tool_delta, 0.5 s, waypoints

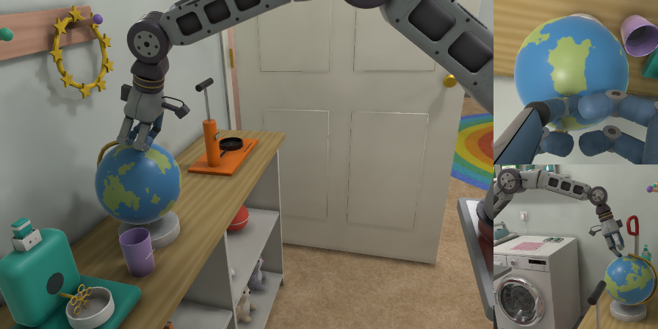R -254 310 785, -31 93 21, -24 14 -96, 0, tips 0 0 147, 18 11 108, -18 11 108, -18 -11 108. Camera 562, -3 43 90, 100 7 0

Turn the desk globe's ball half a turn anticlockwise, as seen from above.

R506471503479500509500t500499501i500500500m500500500r500500500
